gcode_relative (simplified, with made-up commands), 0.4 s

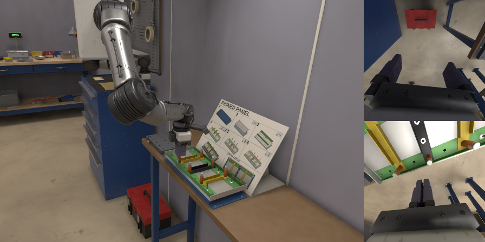R 269 -328 124, 0 0 -100, 1 -100 0, 3. L 264 410 210, 0 0 -100, 0 -100 0, 94. Base. Camera -41 -1246 625, 30 89 -35, 95 -31 3

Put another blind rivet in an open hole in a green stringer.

T1 G91 G1 X45.5 Y-52.7 Z-22.0 A0.0 B0.0 C0.0 S0.0
